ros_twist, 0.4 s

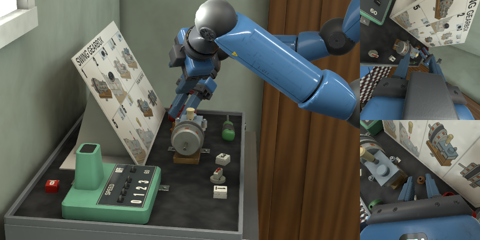R 700 -151 47, 38 59 -71, 84 -54 0, 31. L 648 130 238, 40 -63 -67, 36 -57 74, 52. Base. Camera 428 1333 596, 17 -92 -35, -98 -18 2

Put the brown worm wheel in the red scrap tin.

right_twist: {linear: {x: 0.017, y: 0.029, z: -0.031}, angular: {x: 0.00, y: 0.00, z: 0.00}}
right_gripper: {position: 0.031}
left_twist: {linear: {x: 0.000, y: 0.000, z: 0.000}, angular: {x: 0.00, y: 0.00, z: 0.00}}
left_gripper: {position: 0.052}
cmd_vel: {linear: {x: 0.000, y: 0.000}, angular: {z: 0.000}}
